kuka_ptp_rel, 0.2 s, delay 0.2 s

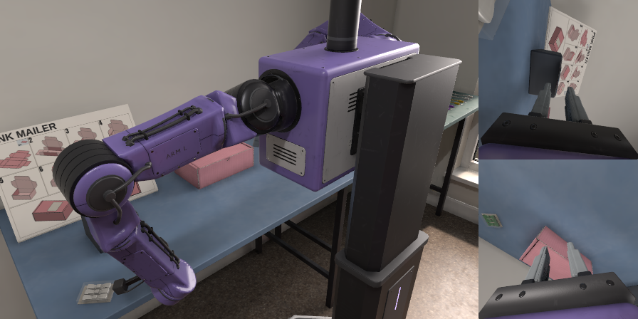R joints 110 35 58 131 -90 -79 74, 406 -89 147, 35 -1 -94, -71 65 -27, 36. L joints 153 90 -55 116 -118 100 -146, 323 419 75, 100 0 0, 0 0 100, 30. Torso joints 761. Base. Camera -419 670 650, 69 -56 -46, -65 -76 -3

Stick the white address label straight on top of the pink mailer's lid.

R: PTP_REL {A1 0.03, A2 -0.04, A3 0.01, A4 0.04, A5 0.02, A6 -0.04, A7 0.08}
L: PTP_REL {A1 1.11, A2 0.68, A3 1.57, A4 -0.68, A5 2.18, A6 -3.38, A7 1.36}
